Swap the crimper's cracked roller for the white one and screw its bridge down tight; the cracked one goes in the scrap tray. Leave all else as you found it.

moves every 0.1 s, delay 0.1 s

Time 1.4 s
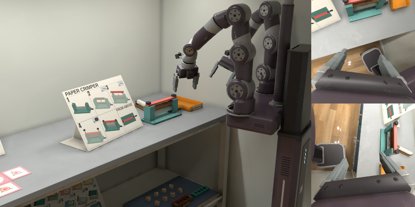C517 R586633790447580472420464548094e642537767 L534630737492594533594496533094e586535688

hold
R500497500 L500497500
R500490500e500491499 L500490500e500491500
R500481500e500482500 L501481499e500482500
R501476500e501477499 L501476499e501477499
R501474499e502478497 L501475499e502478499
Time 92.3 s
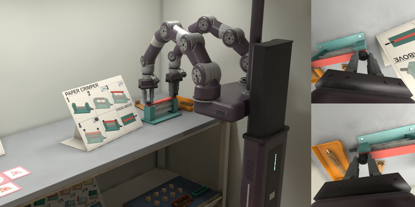C517 R528662821499600500415499448029e568557790 L489662783500600501401501485028e518558739

R502499497498555500500 L500499499500555501500
R502499497499556500500 L500499499500556501500
R502499497499555500500 L500498499501555501500
R501499497498555500500 L499498499501555501500
R501499497498555500500 L499498499501555501500
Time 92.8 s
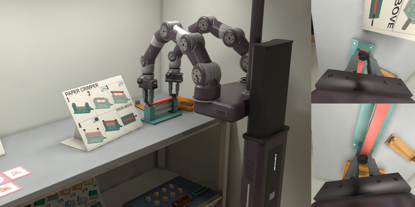C517 R528662821499600500407499538029e568557790 L489662783501600501429500571028e518558739

R501499498499555499500 L499498499501555501500
R501499498499541499500 L499498499501541501500
R501499498499519500500 L499498499501519501500
hold
hold
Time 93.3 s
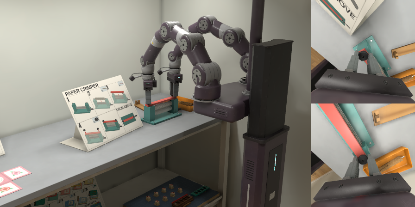C517 R528662821499600500461500592028e568557790 L489662783501600500500500600028e518559739

L500499499500500500500
hold
hold
hold
L500499499500500500500
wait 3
R501499498499500499511 L500499499500500500511
hold
hold
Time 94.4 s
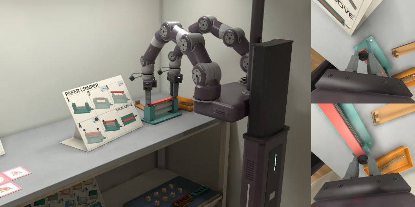C517 R528662821499600500462500592031e568557790 L489662783501600500502500600028e518559739

hold
R500499499500499500500 L501499499500499500500
R500499499500483501500 L501499500501482501500
R501499499500461501500 L500499499501460501500
R501498500501448500500 L500498499501448500500
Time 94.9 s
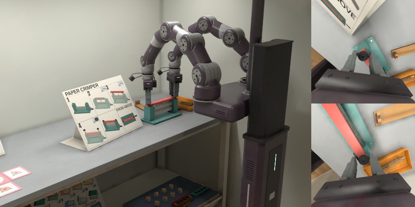C517 R528662821499600499452501588039e568557790 L489662783500600500491500600039e518558739

R501498500501446500500 L501498499500445500500
R501499499501445501500 L501499499499445500500
R501500499501445501500 L501500499500445499500
R501499499501444500500 L501499500500445499500
R500499499501444500500 L500499499500445500500
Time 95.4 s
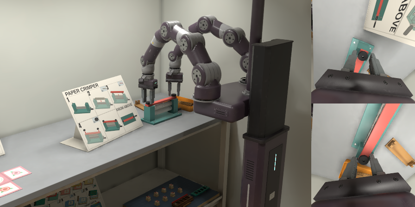C517 R528662821499600500400499507039e568557790 L489662783500600501411499545039e518558739

R500499500500445500500 L500499499500444500500
R501499500500445500500 L501499499500445499500
R501499499501445500500 L501499499500445499500
R501499499501445501500 L501499499499445500500
R501499499501445501500 L501499499500445500500
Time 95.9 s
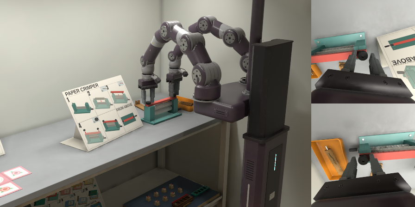C517 R528662821500600499453499412039e568557790 L489662783500600501422501438039e518558739

R501499499501445500500 L501499500500445500500
R500499499501445500500 L501499499500445499500
R500499500501445500500 L501499499500445499500
R501499500501445500500 L500499499500444500500
R501499499501445500500 L500499500500445500500
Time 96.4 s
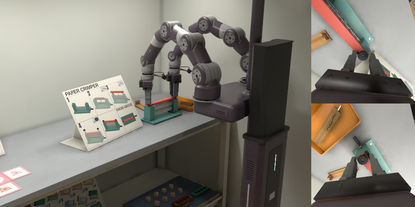C517 R528662821499600499543500410039e568557790 L489662783500600501504501400039e518558739

R501499499501445501500 L501499500500445500500
R501500499500444501500 L501499499500445500500
R501500499500445500500 L501499499500445500500
R501499499501445500500 L501499499500444500500
R501499499501445501500 L500499500500445500500
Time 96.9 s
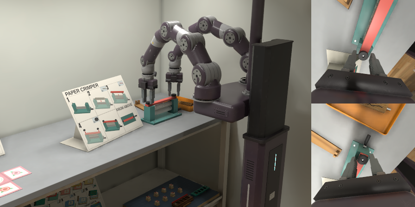C517 R528662821500600499600500492039e568557790 L489662783500600501588500453039e518558739

R501499499501446501500 L500499500500446500500
R501499500501462501500 L501499499500462500500
R500499500500483500500 L501499499500484500500
hold
R500499499500500500485 L501499499500500500485
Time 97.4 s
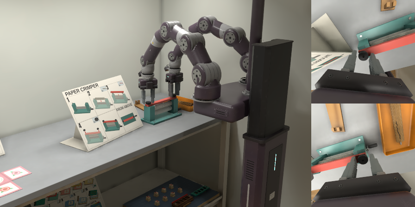C517 R528662821500600499577501563039e568557790 L489661783500600501596500527039e518558739

hold
hold
L500499499
hold
L500499499500500500493
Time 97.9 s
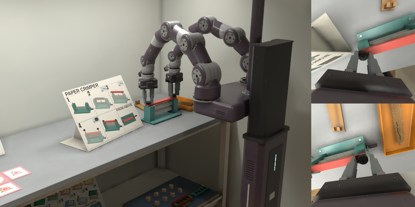C517 R528662821500600499578501563039e568557790 L489662783500600501596499527029e518558739

L500499499500500500504
hold
R501499499500501500493 L500499499500501500500
R501499499500517500504 L500499499500517500500
R501499499500539500500 L500499499501539501500
R501499499499551500500 L500499499501551501500
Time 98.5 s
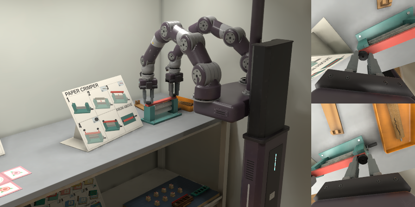C517 R528662821500600499588501547029e568557790 L489662783500600501600500509029e518558739

R501499499499554500500 L500499499500555501500
R501499500499555500500 L500499499500556501500
R501499500499556500500 L500499499500556501500
R502499500499556499500 L500499499501556501500
R502499499499555499500 L500499499501556501500
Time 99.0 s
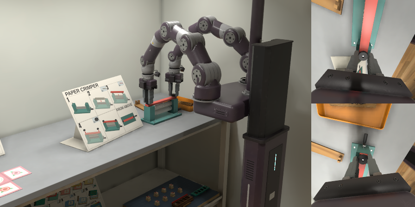C517 R528662821499600499580500441029e568557790 L489662783501600501551500414029e518558739

R502499499499555499500 L500499499501556501500
R502499499499556499500 L500499499501556501500
R503499499499556499500 L500499499501557501500
R503499499498555499500 L500499499501556501500
R503498498498555499500 L500499499501556501500
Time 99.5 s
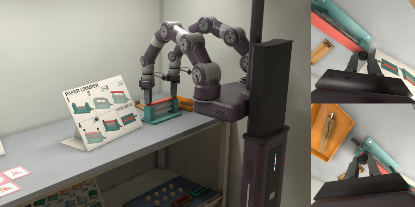C517 R527662821499600500489500401029e568557790 L489662783501600501452501412029e518558739

R503499498498555499500 L500499499501556501500
R503499498498556499500 L500499499501556501500
R503498498498555500500 L500499499500556501500
R503498497498555500500 L500499499500556501500
R502498497498555500500 L500499499500555501500
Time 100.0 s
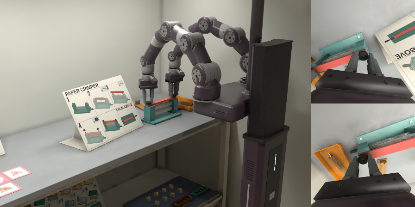C517 R528662821499600500414499449029e568557790 L489662783501600501401501487029e518558739

R502498497498555500500 L500499499501556501500
R502498497498556500500 L500499499501556501500
R502498497498556500500 L500499499501555501500
R501498497499555500500 L500498499501555501500
R501498497499555500500 L500498499501556501500
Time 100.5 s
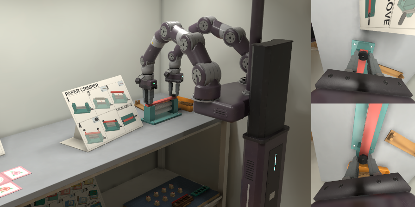C517 R528662821499600500413499549029e568557790 L489662783501600501439500579029e518559739

R501498497499554500500 L500498499501555501500
R501498497499539499500 L500498499501539501500
R501498498499517499500 L500498499501516501500
R501498498499504500500
hold
